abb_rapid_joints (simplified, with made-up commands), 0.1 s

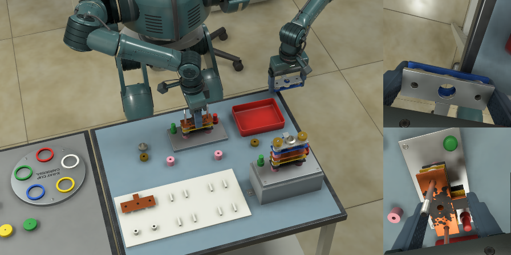R joints 118 15 -117 99 -64 67 -19, 428 -17 77, 1 5 -100, -100 -1 -1, 51. L joints 120 77 -125 130 92 -82 51, 333 310 25, 0 0 -100, 1 -100 0, 93. Torso joints 269. Base. Camera 1688 -330 1454, -66 16 -74, 27 96 -3
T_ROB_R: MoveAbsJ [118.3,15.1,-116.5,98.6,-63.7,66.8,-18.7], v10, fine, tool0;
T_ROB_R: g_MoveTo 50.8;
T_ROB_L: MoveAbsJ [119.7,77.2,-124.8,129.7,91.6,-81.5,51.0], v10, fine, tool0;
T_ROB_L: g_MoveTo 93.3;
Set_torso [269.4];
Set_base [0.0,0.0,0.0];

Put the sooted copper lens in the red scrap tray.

T_ROB_R: MoveAbsJ [118.3,15.1,-116.5,98.5,-63.7,66.8,-18.7], v10, fine, tool0;
T_ROB_R: g_MoveTo 39.5;
T_ROB_L: MoveAbsJ [119.8,77.1,-124.8,129.7,91.6,-81.6,51.0], v10, fine, tool0;
T_ROB_L: g_MoveTo 83.5;
